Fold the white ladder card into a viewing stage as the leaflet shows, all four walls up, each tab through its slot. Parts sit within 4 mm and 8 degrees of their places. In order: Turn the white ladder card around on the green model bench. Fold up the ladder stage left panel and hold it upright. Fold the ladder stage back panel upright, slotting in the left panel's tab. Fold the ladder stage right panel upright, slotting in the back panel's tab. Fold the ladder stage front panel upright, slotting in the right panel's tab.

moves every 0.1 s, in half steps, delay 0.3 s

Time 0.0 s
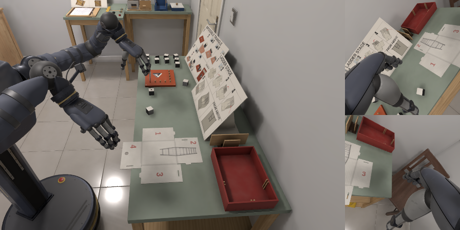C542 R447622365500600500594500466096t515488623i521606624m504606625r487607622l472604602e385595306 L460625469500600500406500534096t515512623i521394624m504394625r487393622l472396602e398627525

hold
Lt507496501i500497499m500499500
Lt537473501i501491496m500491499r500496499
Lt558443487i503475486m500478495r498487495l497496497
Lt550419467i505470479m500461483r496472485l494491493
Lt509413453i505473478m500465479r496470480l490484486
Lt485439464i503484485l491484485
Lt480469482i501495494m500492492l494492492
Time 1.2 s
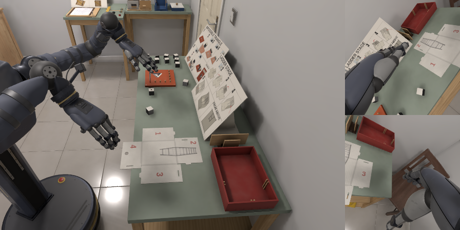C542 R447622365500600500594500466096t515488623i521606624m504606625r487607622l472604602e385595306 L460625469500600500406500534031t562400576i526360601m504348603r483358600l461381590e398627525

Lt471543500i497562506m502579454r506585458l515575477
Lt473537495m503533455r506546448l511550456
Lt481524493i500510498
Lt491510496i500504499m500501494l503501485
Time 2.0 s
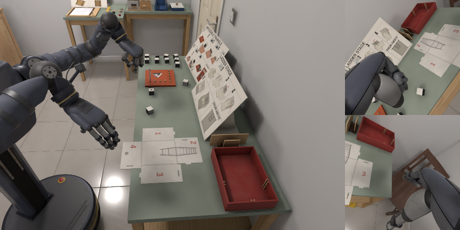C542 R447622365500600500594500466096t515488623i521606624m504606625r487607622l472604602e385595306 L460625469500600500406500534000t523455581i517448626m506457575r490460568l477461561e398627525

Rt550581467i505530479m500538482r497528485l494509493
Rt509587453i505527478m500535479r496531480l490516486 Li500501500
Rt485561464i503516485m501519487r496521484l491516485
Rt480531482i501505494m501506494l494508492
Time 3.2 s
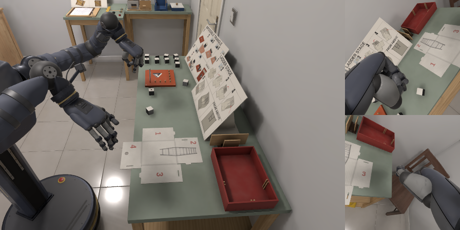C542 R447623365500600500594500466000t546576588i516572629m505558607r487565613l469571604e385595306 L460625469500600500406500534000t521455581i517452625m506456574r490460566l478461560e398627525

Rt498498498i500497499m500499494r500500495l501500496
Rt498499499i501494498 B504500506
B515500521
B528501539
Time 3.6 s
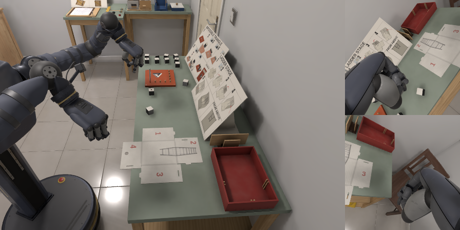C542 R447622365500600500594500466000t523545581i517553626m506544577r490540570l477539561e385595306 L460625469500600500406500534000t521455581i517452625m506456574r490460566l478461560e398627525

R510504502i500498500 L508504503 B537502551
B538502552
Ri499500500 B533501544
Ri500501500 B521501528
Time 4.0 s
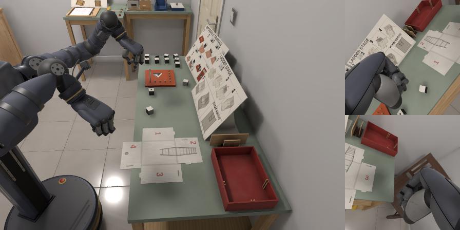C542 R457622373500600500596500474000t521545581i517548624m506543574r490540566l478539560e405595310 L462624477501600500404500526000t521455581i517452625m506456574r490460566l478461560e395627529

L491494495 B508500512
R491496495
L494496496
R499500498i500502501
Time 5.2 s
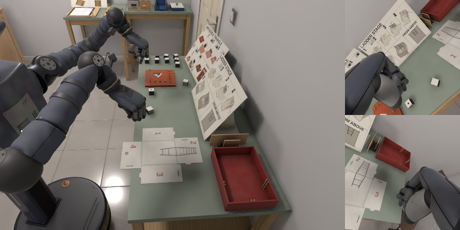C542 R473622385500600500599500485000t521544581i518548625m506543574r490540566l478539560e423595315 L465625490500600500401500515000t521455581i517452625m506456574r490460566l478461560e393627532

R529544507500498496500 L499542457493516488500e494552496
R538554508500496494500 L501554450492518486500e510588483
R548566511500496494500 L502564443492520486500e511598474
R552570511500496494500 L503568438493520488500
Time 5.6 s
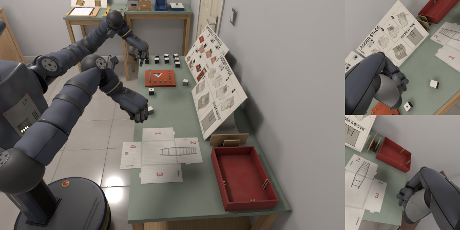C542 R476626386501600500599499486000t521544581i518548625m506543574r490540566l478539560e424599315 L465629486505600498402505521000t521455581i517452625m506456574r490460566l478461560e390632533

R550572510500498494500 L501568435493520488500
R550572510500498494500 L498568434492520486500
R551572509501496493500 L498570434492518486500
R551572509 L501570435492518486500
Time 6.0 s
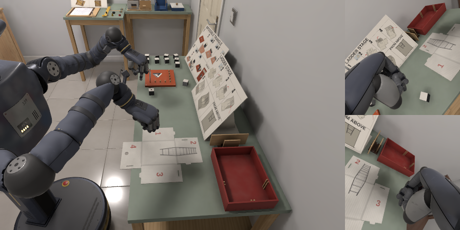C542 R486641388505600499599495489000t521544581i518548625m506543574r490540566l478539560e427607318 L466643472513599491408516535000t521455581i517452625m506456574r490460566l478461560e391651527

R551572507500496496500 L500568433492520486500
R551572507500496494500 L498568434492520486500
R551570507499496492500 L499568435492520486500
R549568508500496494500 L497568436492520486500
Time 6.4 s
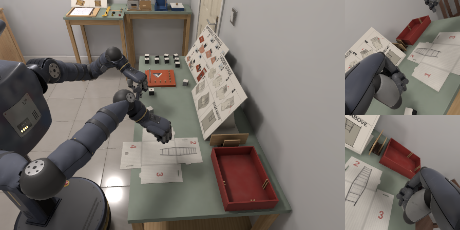C542 R498657390509600500599491491000t521544581i518548625m506543574r490540566l478539560e429615322 L467658458522596482416528546000t521455581i517452625m506456574r490460566l478461560e387667520

R545564505501498493500 L497562441492518486500
R541556505501498493500 L497556447492518486500
R534546503500496494500 L499548455492520486500
R529540501500496494500 L498540464492518486500e480522482
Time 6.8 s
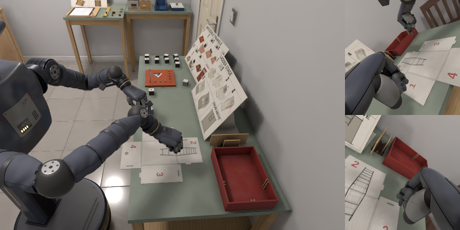C542 R509673392513599499599487494000t521544581i518548625m506543574r490540566l478539560e431624328 L466673443528592473427539556000t521455581i517452625m506456574r490460566l478461560e380678512

R522532502 L499530472494514490500e485518485
R516522502500498496500 L500522478495510493500e492510490
R509510501 L499512487
L498504496499502498500
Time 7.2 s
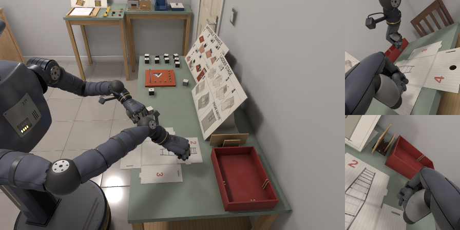C542 R516683393517599499598483496000t521544581i518548625m506543574r490540566l478539560e431630333 L466683433533587464440549563000t521455581i517452625m506456574r490460566l478461560e376683508

hold
hold
R498526501500502500500 L498526501
R499552503 L496552502
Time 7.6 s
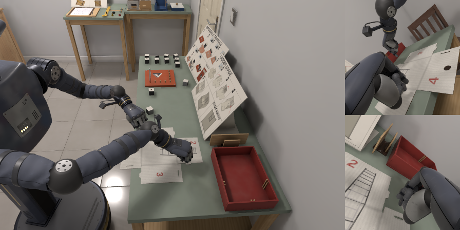C542 R518685393519598500598481497000t521544581i518548625m506543574r490540566l478539560e431630333 L466685431534585461444552564000t521455581i517452625m506456574r490460566l478461560e376683508

R499552503 L497552503
R500536500 L499536503
R498524501 L500524500501500502500
R496516502 L501516497
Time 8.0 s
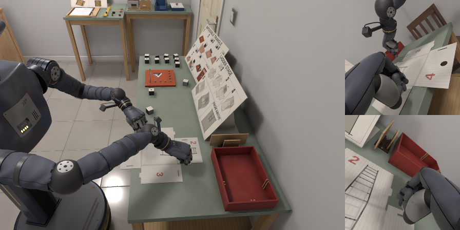C542 R518692393518598499598482497000t521544581i518548625m506543574r490540566l478539560e431635335 L466692431534586461444552564000t521455581i517452625m506456574r490460566l478461560e372684507

R490508498 L509510501
R480504493501496502500 L517504504
R471506482501492502500 L524504516500498500500
R465506469499490503500 L531504528
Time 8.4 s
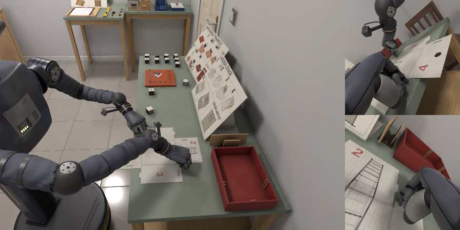C542 R517696393519598499598481496000t521544581i518548625m506543574r490540566l478539560e430636335 L466697431534586461443551564000t521455581i517452624m506456574r490460566l478461560e372685507

R455504460499488503500i500498499e485500428 L542504534
R443506457500484500500e478504416 L552504537i500501500
R431504459500482500500e473498414 L563504532500498500500
R421504466499482503500i499501500e469496420 L573504524
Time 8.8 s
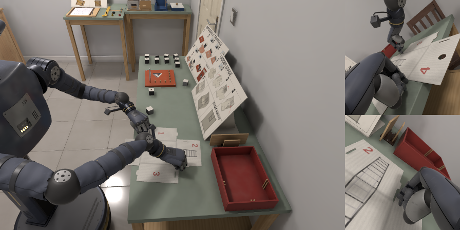C542 R511696389518598500598482502000t521544581i517550625m506543574r490540566l478539560e428636323 L472697435534586461443552564000t521455581i517452625m506456574r490460566l478461560e376683509

R417504478499480503500i499501500 L579504513503498501500
R417504489501480502500 L579504502503498501500i499499500
R422502500501482502500 L575504493
R430502508499482503500 L568504482500498500500
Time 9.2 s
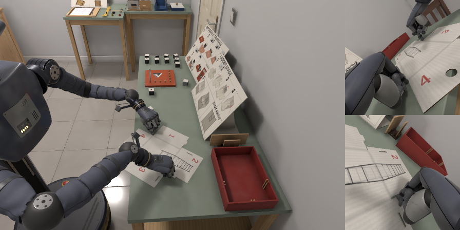C542 R495696381519598503597481515000t521544580i517546624m506543574r490540566l478539560e422635306 L486697441534585461442552563000t521456581i518453624m506456574r490460566l478461560e387682506

R443502513499484503500 L558504478
R455502517501488502500 L547506478502498499500
R469502513501492502500 L532506483i499497501
R482502510i499502501 L519504488500498500500
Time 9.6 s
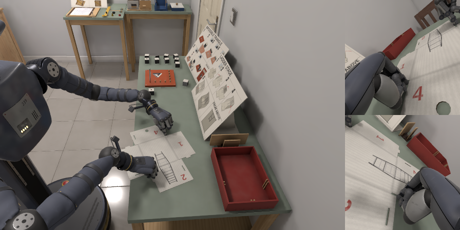C542 R479696382518598505594481528000t521544581i517546624m506543574r490540566l478539560e417635298 L501697439535586462442552563000t521456581i518455624m506456574r490460566l478461560e400682499

R493496503500498500500 L511498495i499496501
R496488502 L506490500i499496501
R499478498 L503480501i499496501
R500472500i500501500 L500472500i499497501
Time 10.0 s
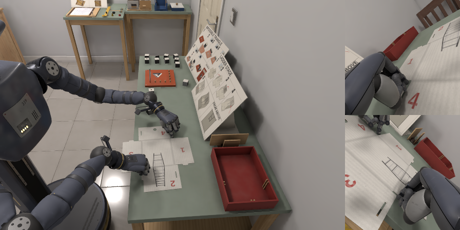C542 R473696384517598506593482533000t521544581i517547624m506543574r490540566l478539560e417636297 L507697436535586462441552562000t521456581i517454624m506456574r490460566l478461560e404682496

R500480500 L498480501i500498501
Li500499500
hold
Ri500502501
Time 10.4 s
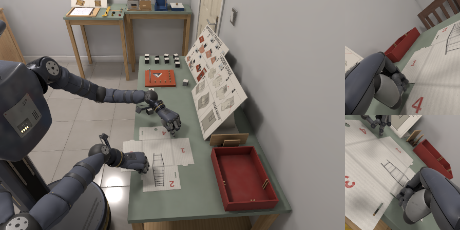C542 R473692384517598507592482533000t521544581i517547624m506543574r490540566l478539560e417633297 L507692436535586462441552562000t521456581i517452625m506456574r490460566l478461560e405681497

R503500501500498500500 L501500497501498502500
R514500512503490497500 L512500486503494507500
R528500525508482492500 L526498474507488512500
R544498538511474489500 L542496461510480520500
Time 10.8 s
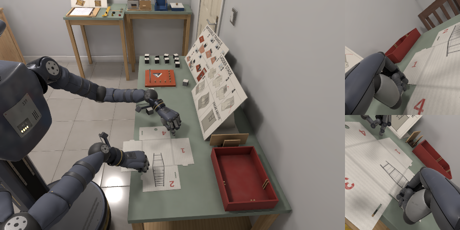C542 R473692384517598507592482533000t521544581i518547624m506543574r490540566l478539560e417633297 L507692436535586463441551562000t521456581i517452624m506456574r490460566l478461560e405681497

R557494548512470488500 L551494451512478523500
R563494554512468488500 L559490445512476523500
R562498555512468486500 L562492442514476522500
R552506548514468486500 L558496446514476522500
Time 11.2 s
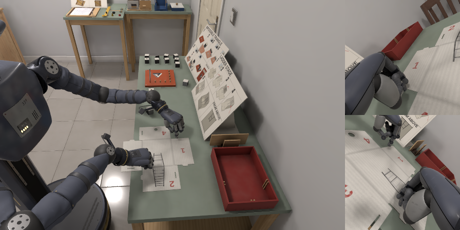C542 R481691391521597515585474546000t521544581i518548625m506543574r490540566l478539560e419633300 L514692429528591471429540557000t521456581i517452624m506456574r490460566l478461560e416678488

R543514536514468486500 L550502453511476521500
R527520519511476489500 L537514465511476521500
R512526508506484493500 L524524475513478521500
R501526502503492497500 L512522486511482517500
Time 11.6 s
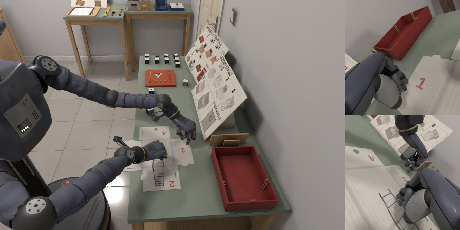C542 R493692402525592529569462562000t521544581i518548625m506543574r490540566l478539560e424632310 L526692418515597484414521546000t521456581i517452624m506456574r490460566l478461560e431670470

R500522500 L503516497506488510500
R500520500
R500526500i499500500 L499506503501500502500i499497501
R500528500 L503506501
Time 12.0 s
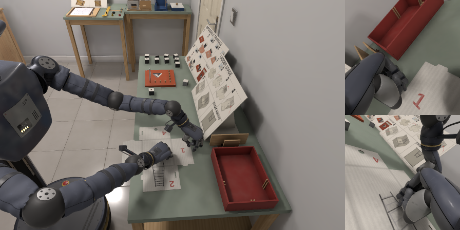C542 R496696405525590536560456567000t521544581i518548625m506543574r490540566l478539560e425633312 L530696414503600493406505534000t521456581i517452624m506456574r490460566l478461560e437664461

hold
hold
L498506501i500498501
L493506499
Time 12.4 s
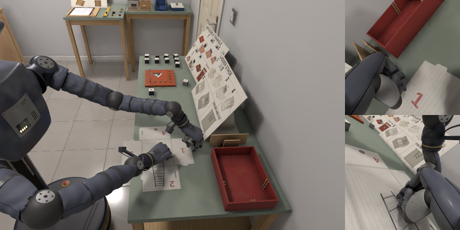C542 R495697405526589537559455567000t521544581i517548625m506543574r490540566l478539560e425635312 L530696414502600494406504533000t521456581i517451625m506456574r490460566l478461560e437664461

L488506498i500501500
L487506499i500504499
L491502499i501506498
Ri500499500 L498498501
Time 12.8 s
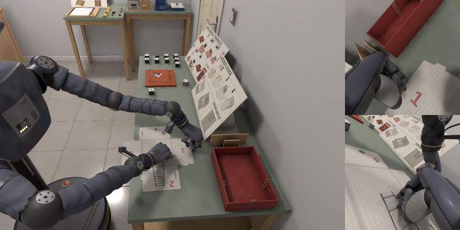C542 R495697405526589537559455567000t521544581i517548625m506543574r490540566l478539560e425635312 L528696414502600494406504533000t521456581i517448626m506456574r490460566l478461560e436666462

L500488500i501507498
L497476499i502510497
L493464499i502511496
L486456497i502510497
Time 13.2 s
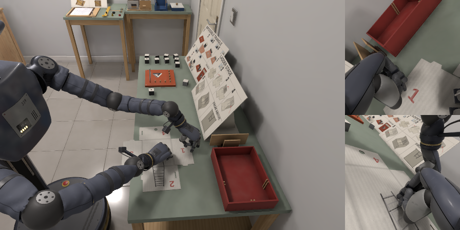C542 R496696405526589537559455566000t521544581i517548625m506543574r490540566l478539560e425635312 L527695414502600494406504533000t521456581i516446626m506456574r490460566l478461560e435666463

L472450496
L470454495
L506490498i502513496
L546534502i502514495
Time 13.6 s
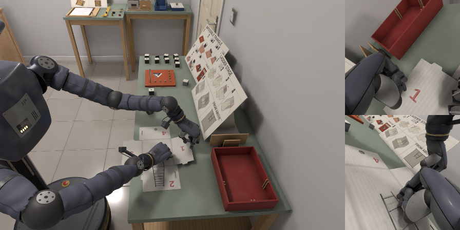C542 R496696405526589537559455566000t521544581i517548624m506543574r490540566l478539560e425635312 L524686414503600494405504532000t521456581i516445626m506456574r490460566l478461560e436665465

L562568503i502512495
L554578499i500501500
L532554498i499495502
Li499493503
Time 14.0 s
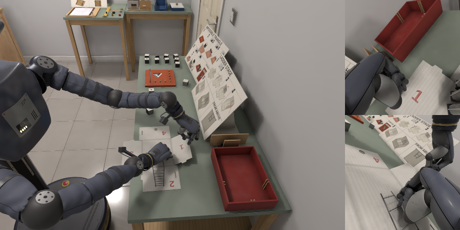C542 R496696405526589537559455566000t521544581i517548625m506543574r490540566l478539560e425635312 L527686413502600494406504533000t521456581i518458623m506456574r490460566l478461560e438662461

hold
hold
hold
hold
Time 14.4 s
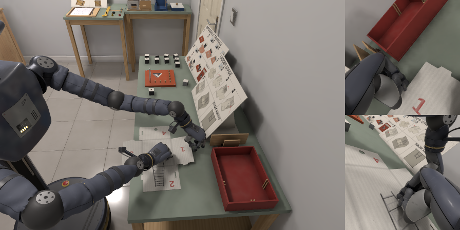C542 R496696405526589537559455566000t521544581i517548625m506543574r490540566l478539560e425635312 L532695413502600494406504533000t521456581i518453624m506456574r490460566l478461560e439662458

L507506501
L509508501
hold
Ri500498499
hold
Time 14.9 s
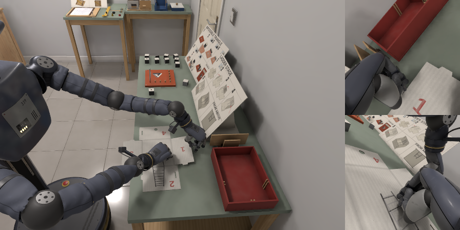C542 R496696405526589537559455566000t521544581i517548625m506543574r490540566l478539560e425635312 L533695413502600494406504533000t521456581i518452624m506456574r490460566l478461560e439661458

hold
Ri500499500 L494506500
Ri499500500 L485508500
Ri500499500 L487508499497510497500
Ri500498499 L491504499494520492500
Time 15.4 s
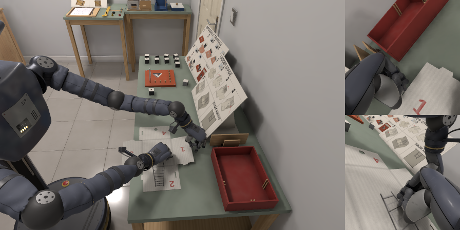C542 R496696405526589537559455566000t521544581i517548624m506543574r490540566l478539560e425635312 L533695413502600494406504533000t521456581i518452624m506456574r490460566l478461560e438662458

L496492502494524490500
L497482503494526492500
Ri500499500 L494476500494526492500
L489474500492526492500
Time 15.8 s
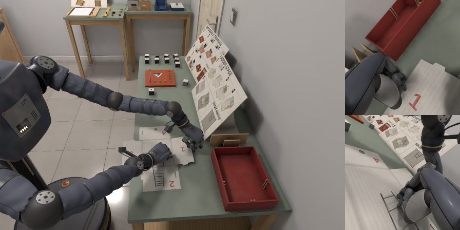C542 R496696405526589537559455566000t521544581i517548625m506543574r490540566l478539560e425635312 L530695413506599491409509542000t521456581i518452625m506456574r490460566l478461560e436666463

L483468501492526492500i499500500
Ri500498499 L477464501494526490500i499501500
L471464499494524490500
L469468498492524492500
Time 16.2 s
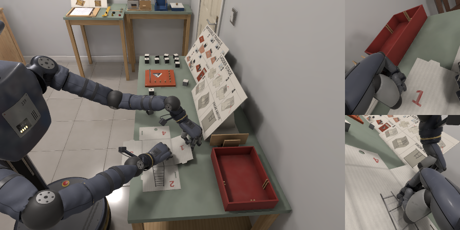C542 R496696405526589537559455566000t521544581i517548625m506543574r490540566l478539560e425635312 L527689412510598485420517558000t521456581i517451625m506456574r490460566l478461560e435666467

Ri500496499 L467478499492526492500i500502499
Ri500497499 L467484499492526492500i500503499
Ri501496499 L467490499494526492500
Ri500497499 L467494499494526492500i500503499
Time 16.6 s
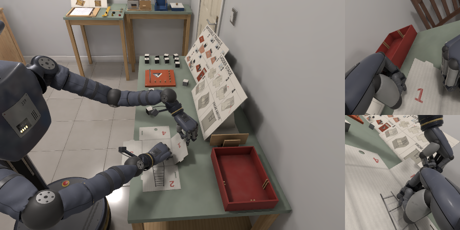C542 R496696405526589537559455566000t521544581i517548625m506543574r490540566l478539560e425635312 L520681412514596478434526571000t521456581i517451625m506456574r490460566l478461560e432668473

Ri500498499 L473498498492524492500i500502499
L480502499492524492500
L487508499496516495500i500502499
Ri500500499 L494516500
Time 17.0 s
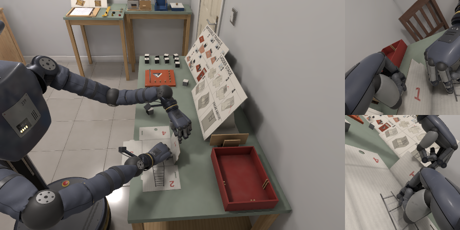C542 R496697405526589537559455566000t521544581i517548624m506543574r490540566l478539560e425635312 L512678411516594470452534581000t521456581i517453624m506456574r490460566l478461560e429671477

L500520500i500501500
R499524498497502503500 L502524499i500501500
R499510498496508506500 L504524498i500502499
R500492496494514511500i500501500 L504524498t500501501i500501500
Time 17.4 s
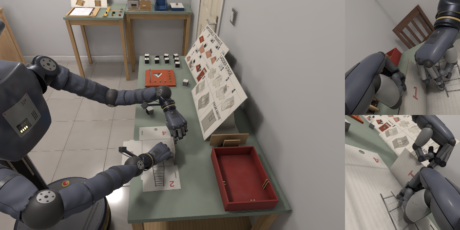C542 R496697405526589537559455567000t521544581i517547624m506543574r490540566l478539560e425635312 L509678411517593466460538584000t521455580i518454624m506456574r490460566l478461560e427672477

R498472479495520513500 Lt500502501
R492458456495524513500i500501500
R491464430495526513500 Lt500503501i500502499
R493478414495526513500
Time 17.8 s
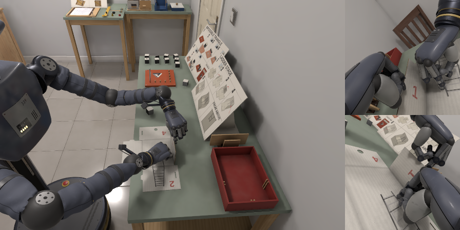C542 R495695404524591533566460563000t521544581i518546624m506543574r490540566l478539560e424633310 L510679411517592466460538584000t521454580i517452624m506456574r490460566l478461560e427672477

R505492407495524513500 Lt500503502
R519498405495524515500e481462465 Li500499500
R532504411495524515500e490464480 Lt500503502
R542510420495524513500e498474494 Lt500504502i499497501
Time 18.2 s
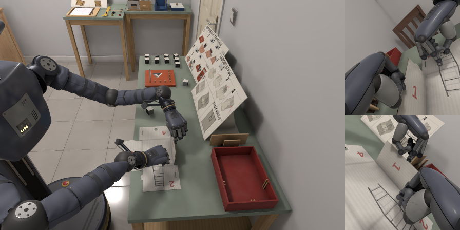C542 R493688387521594525581469550000t521544581i518546624m506543574r490540566l478539560e419628299 L509679411517593466460538584000t521455580i517453624m506456574r490460566l478461560e427672477

R547516435495524513500 Li499496501
R546518449495526513500 Li500502499
R537524463495526513500 Li500502500
R529528475495524513500 Li500500501
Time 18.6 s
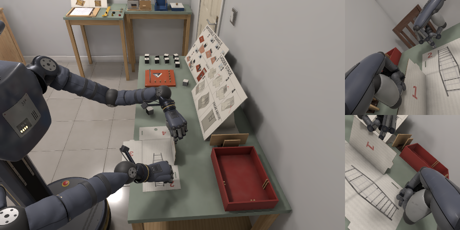C542 R500689368515597518591479535000t521544581i518546624m506543574r490540566l478539560e418622296 L509679411517593466460538584000t521455580i517451624m506456574r490460566l478461560e427672477

R517528489496518510500 Lt500504502i500501500
R507522497496512506500
R503512501
hold
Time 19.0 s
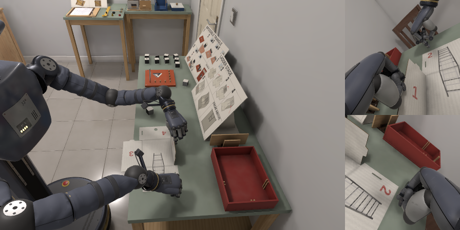C542 R506694361509599513598489518000t521544581i518546624m506543574r490540566l478539560e421623301 L509678411517593466460538584000t521455580i517450625m506456574r490460566l478461560e428672477

hold
hold
R504504500
R507506501
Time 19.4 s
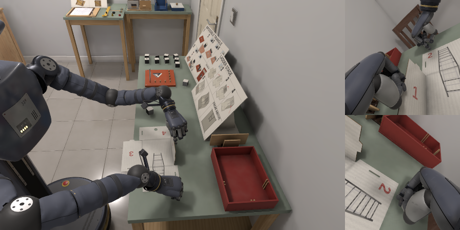C542 R506696361507599511599491514000t521544581i518546624m506543574r490540566l478539560e421624302 L509678411517593466460537584000t521456580i517452624m506456574r490460566l478461560e428672477

hold
hold
hold
R503504507 Lt500503502
R502504514
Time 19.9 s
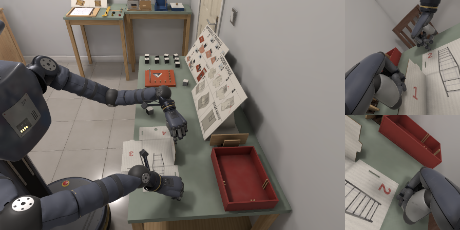C542 R507696361508599511599491514000t521544581i518546624m506543574r490540566l478539560e421624302 L509678411517593466460537584000t521456580i517452624m506456574r490460566l478461560e428672477

R501504517
R502504514
R503498512501500502500
R502492510
R503478512i499503501
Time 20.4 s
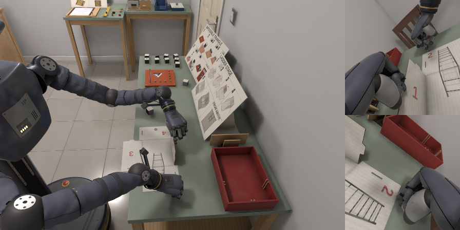C542 R507697363508599511599491514000t521544581i518545624m506543574r490540566l478539560e422624304 L509678411517593467460537584000t521456580i517453624m506456574r490460566l478461560e428672477

R502466514 Li500499500
R500450522
R500440532i499503501
R498430548i499504501 Lt500502502i500498501
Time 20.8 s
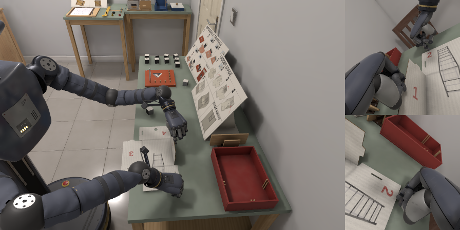C542 R507693363507599511599491514000t521544581i518546624m506543574r490540566l478539560e422622303 L509678411517593467460537584000t521456580i517453624m506456574r490460566l478461560e428672477

R496436554
R503488512 L501526502
R509548459i499505501 L500526500
R515586442
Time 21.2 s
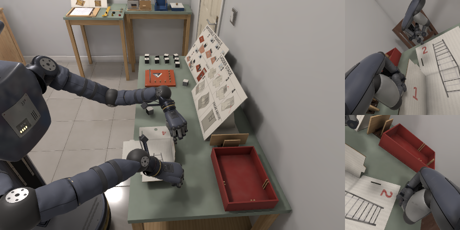C542 R506679369508599511599491514000t521544581i517546624m506543574r490540566l478539560e423614305 L509678411517593467460537584000t521456580i517453624m506456574r490460566l478461560e428672477

R515592453i499503501
R510560476i500502501 L500524500i499500500
R505520491i500501500 L500524500
Ri500499500
